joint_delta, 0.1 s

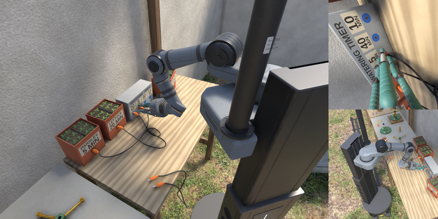R joints -35 -7 103 107 46 -115 109, 545 363 857, 75 50 -44, -11 -56 -82, 26. Torso joints 930. Base. Camera -386 442 1590, 75 -17 -63, -26 -97 -4

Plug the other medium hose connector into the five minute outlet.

R500500499502500498501508 B500500500
